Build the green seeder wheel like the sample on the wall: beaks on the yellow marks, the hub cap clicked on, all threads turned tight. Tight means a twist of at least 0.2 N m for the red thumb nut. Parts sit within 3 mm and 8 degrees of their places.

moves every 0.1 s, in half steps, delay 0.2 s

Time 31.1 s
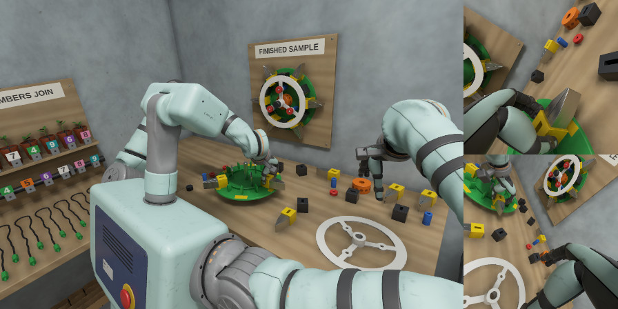C524 R568579374500600500513500599081t513490603i518589604m503590605e553555281 L516606436483597515434500425028t512481604i519441605m505441605e449527442

Lt500501500i500499500m500499500
Lt500501500i499498500m500498500
Lt500501500i500498500m500498500
Lt500502500i500497500m500498500
Lt501507500i500494500m500494500
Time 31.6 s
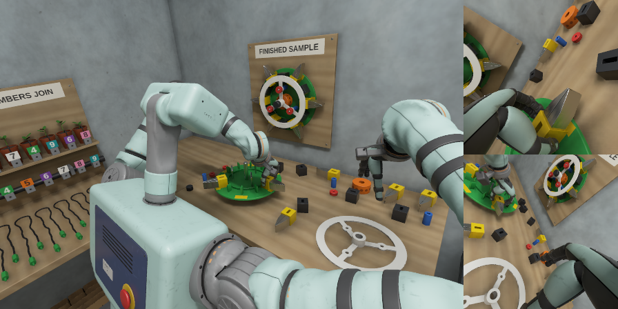C524 R568579374500600500513500599081t513490603i518589604m503590605e553555281 L516608436483597515434500425033t512484604i519439605m505438605e449528443

Lt501505500i500495500
Lt501503500m500497500
L497490500i501499500
L499476499
L503464500500500497500t500499500
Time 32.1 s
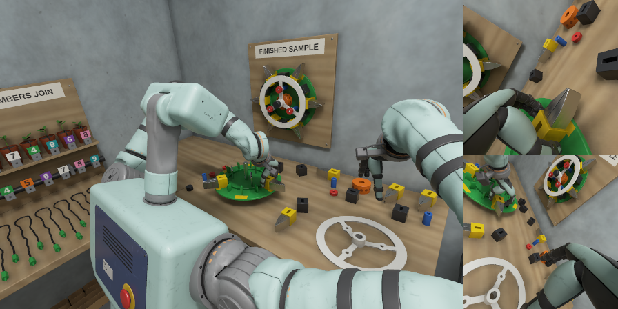C524 R568579374500600500513500599081t513490603i518589604m503590605e553555281 L516608436483597515434500425043t513489604i519433605m505433605e449528443

L513458504499500496500
L531468511497502492500t500502500i500497500m500497500
L555488520496502487500t500503500
L574504527494502483500
L582514530493502479500
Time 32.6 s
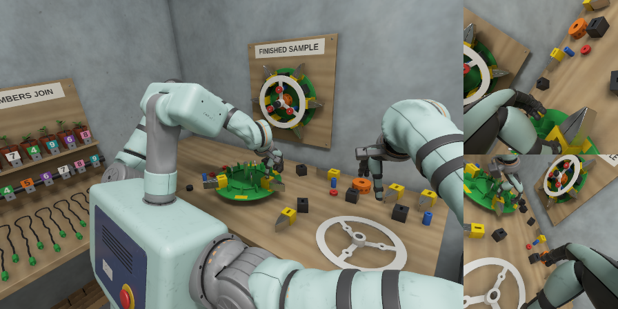C524 R568578374500600500513500599081t513490603i518589604m503590605e553555281 L522600438488598514433502426045t513490604i520432605m505432605e447526443

L584516531494502477500
L584516531494504477500
L585518530494504477500
L585518530494502477500
L585518530493502476500
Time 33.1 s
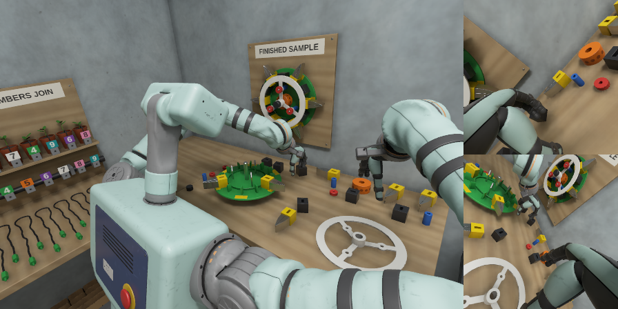C524 R568578374500600500513500599081t513490603i518589604m503590605e553555281 L548605447507600506433510427049t513491604i520430605m505430605e459542447

L587520531493504476500
L585518530494504477500e548570480
L580516527494502477500
L565512522495502482500
L545510516497502486500
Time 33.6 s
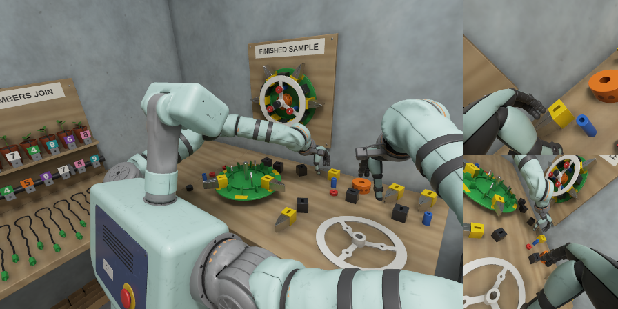C524 R568578374500600500514500599081t513490603i518589604m503590605e553555281 L571610455524597500433516427049t513491604i520430605m505430605e469556445

L526504508498502490500
L509500503
L499498499500500497500
L496498499
hold
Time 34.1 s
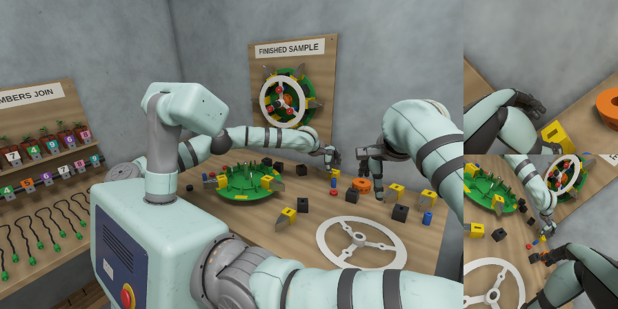C524 R568578374500600500513500599081t513490603i518589604m503590605e553555281 L580612458532595497434520428049t513491604i520430605m505430605e476568439

hold
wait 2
L493496496
hold
L493496499
hold
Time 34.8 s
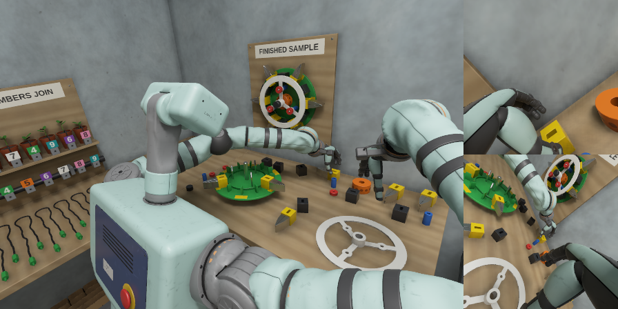C524 R568579374500600500513500599081t513490603i518589604m503590605e553555281 L580612458532595497434520427049t513491604i520430605m505430605e476567439

hold
L497510497t500497500i500502500m500502500
L499526496t500494500i500505500m500505500
L499532499499500499500
L497526500t500495500i500505500m500505500
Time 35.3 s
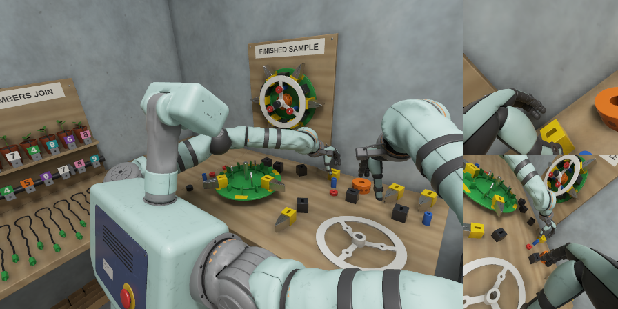C524 R568578374500600500513500599081t513490603i518589604m503590605e553555281 L580613457532595497434520428048t513491604i520431605m505430605e476568439

L494514497t500496500i500505500m500505500
L493502499t500496500i500505500m500505500
Lt500496500i500506500m500505500
Lt500501500i500501500m501505500
Lt500494499i499503499m500503499
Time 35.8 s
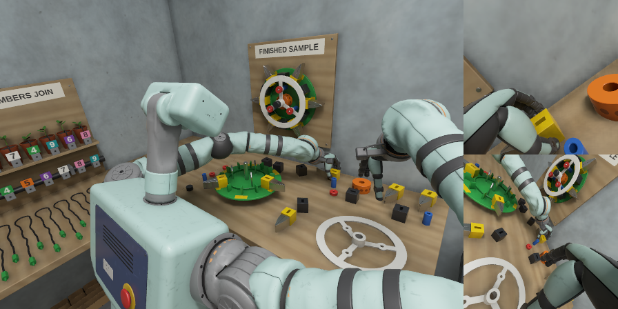C524 R568579374500600500513500599081t513490603i518589604m503590605e553555281 L581620457533594497434520427033t513484604i520438606m505438605e476571439

Lt502481496i499509498m500507497
Lt503469490i498514496m499512495
Lt503468488i498515495m499514494
Lt503468488i498517495m499515494
hold
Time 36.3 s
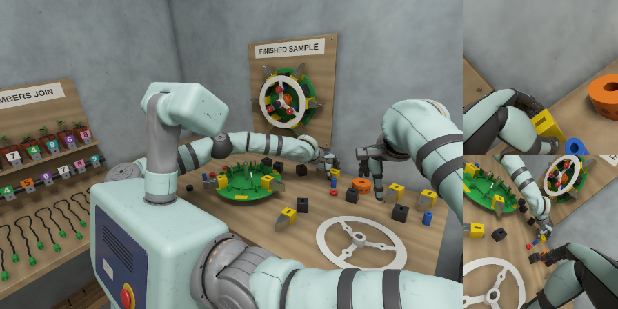C524 R568579374500600500513500599081t513490603i518589604m503590605e553555281 L581620457533594497434520427029t513482604i520440605m505441605e476572439

L496494499
L496478499
L493458499
L480436500501504499500
L463422506501512499500e468444536
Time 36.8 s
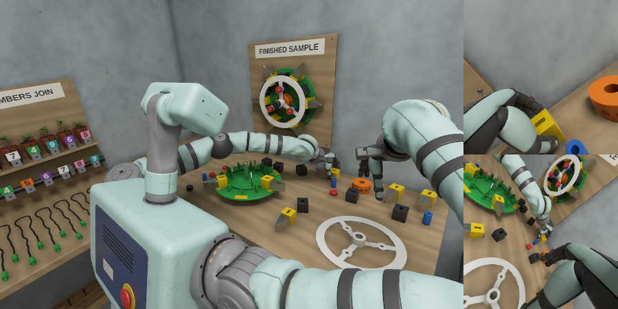C524 R568579374500600500513500599081t513490603i518589604m503590605e553555281 L581617457533594497434520427028t513482604i519440605m504441605e476569439

L438434515500522500500
L413454521499530501500
L401472524499536501500
L400484526499538501500
L400488526499538501500
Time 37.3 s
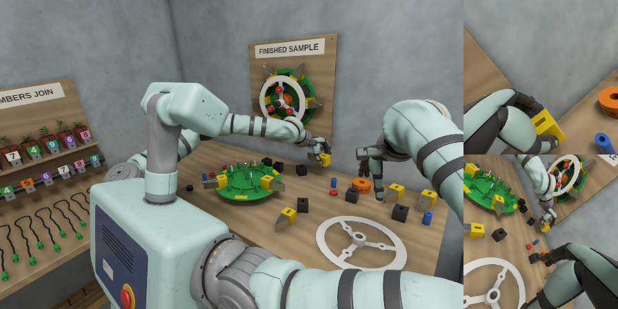C524 R568579374500600500513500599081t513490603i518589604m503590605e553555281 L569602460532594493424521438028t513482604i519440605m504441605e462557453

L400486523500538500500
L400486523500538500500e407522547
L399488524499536501500e411524537
L400488526499536501500t502469488
L401488524499538501500
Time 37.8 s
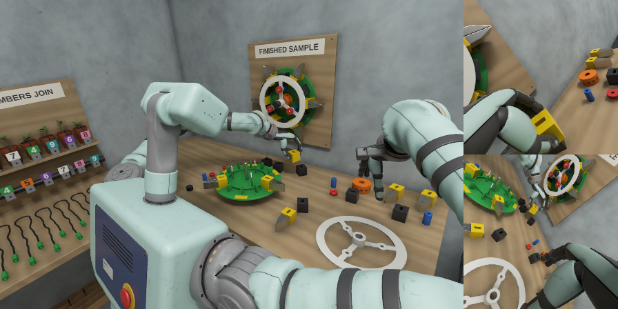C524 R568579374500600500513500599081t513490603i518589604m503590605e553555281 L542599466528595483408521468028t513482604i519440605m504441605e434558470

L401488524499538501500
L401488524499538501500
L406488523499536501500
L415492521499534501500
L442506514497524500500
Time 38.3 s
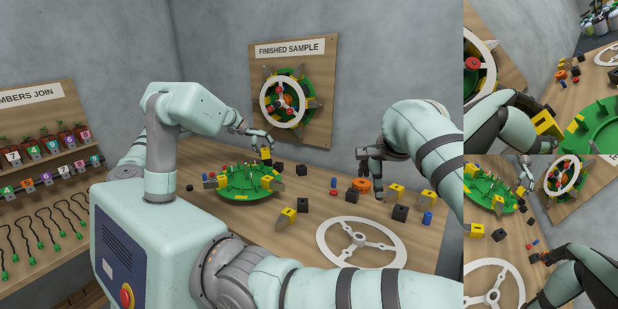C524 R568579374500600500513500599081t513490603i518589604m503590605e553555281 L515597473520595474402521501028t512482604i519441605m504441605e412566476

L472520506
L489516503500504500500
hold
hold
hold
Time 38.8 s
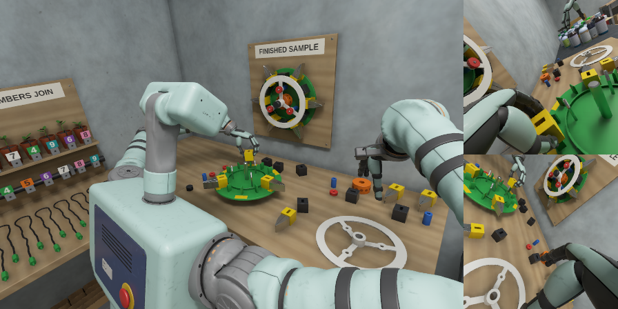C524 R568579374500600500513500599081t513490603i518589604m503590605e553555281 L502599476515594471404521518028t512482604i519441605m504441605e404570476

hold
L499498499
L501498499
hold
hold
hold
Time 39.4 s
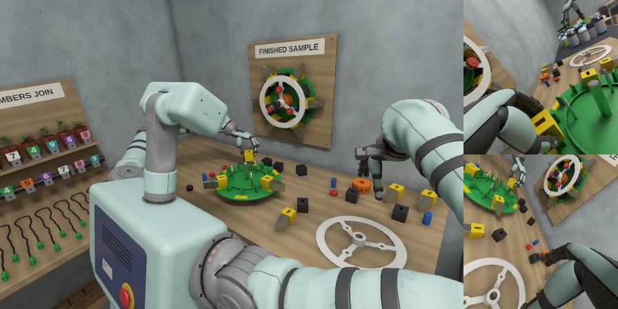C524 R568578374500600500513500599081t513490603i518589604m503590605e553555281 L502599476515594471404521519028t512482604i519441605m504441605e404570476

L499498496500500503500
L500502494501502504500
L501506496502504507500
L501506499502504507500
L499506499503502506500
L497508497t501469488
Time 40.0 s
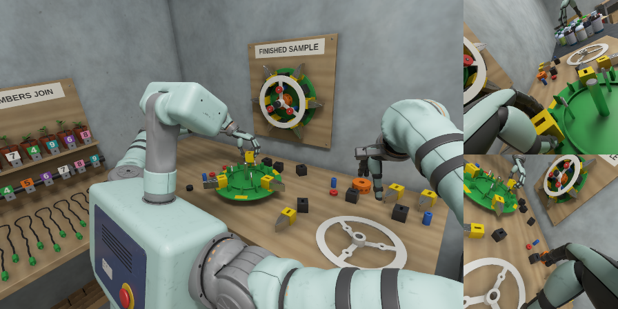C524 R568578374500600500513500599081t513490603i518589604m503590605e553555281 L503601476510595471404517520028t512482604i519441605m504441605e406570476

L499506499
L499506499e503500500
L499506499
L499506499
L499506499
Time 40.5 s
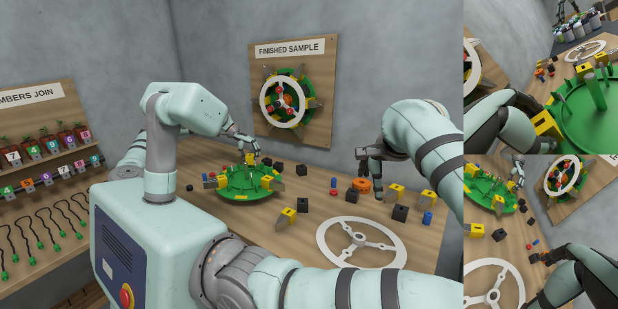C524 R568579374500600500513500599081t513490603i518589604m503590605e553555281 L503603476508596472403515521028t510482604i519441605m504441605e407570477

L497508500t504468488
L497508500
L499506499
L499506499
L499506499
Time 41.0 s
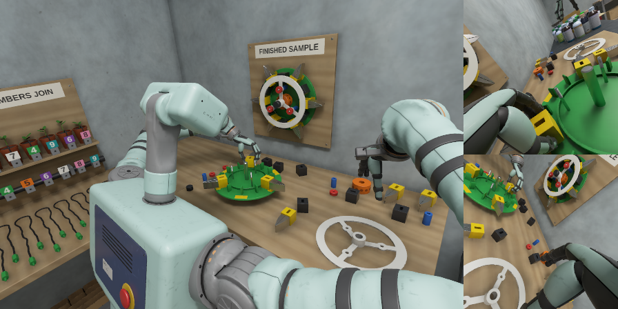C524 R568578374500600500513500599081t513490603i518589604m503590605e553555281 L503606476508596472403515521028t510482604i519441605m504441605e407571477

L499504499t502483496i500508498m500508498
L496502499t500499500i500501500m500501500
Lt500501500i500499500m500499500
L499498499t500501500i499498500m500499500
Lt500501500i500498500m500498500
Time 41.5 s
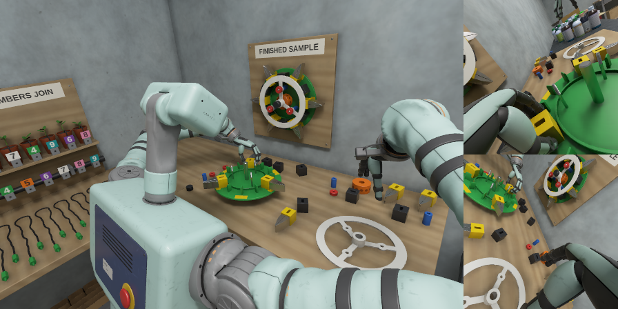C524 R568578374500600500513500599081t513490603i518589604m503590605e553555281 L503608476508596472403515521031t510483605i520440605m504440605e406572477

Lt500502500i500498500m500498500
Lt501508500i500493500m500492500
Lt502505500i500494500m501494500
Li500497500m501497500
L497486500t501499500
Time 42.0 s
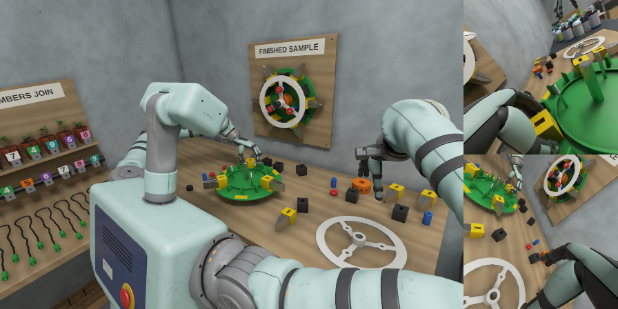C524 R568579374500600500513500599081t513490603i518589604m503590605e553555281 L503608476508596472403515521044t511490605i519433605m504433605e407572477

L497468500t501499500
L499444496t501502500i501497500m500498500
L500420494
L505416477501504501500m500498500
L515430447504510501500i500499500e528464494
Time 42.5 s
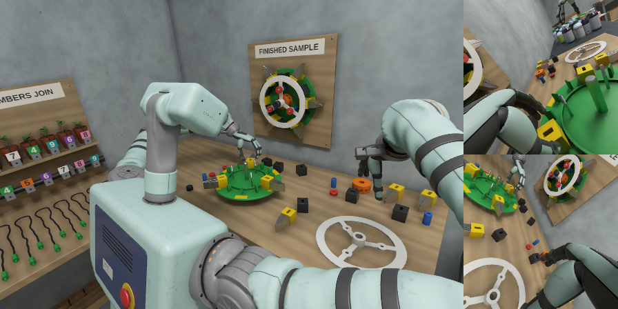C524 R568578374500600500513500599081t513490603i518589604m503590605e553555281 L503600475508596472403515521046t513490605i520432605m505432605e407570477

L523460422509516503500e534470494
L527496406511520503500e542486497
L531516399511520500500e544498498
L532524398511520500500e551500496
L530522398511520500500e558494492
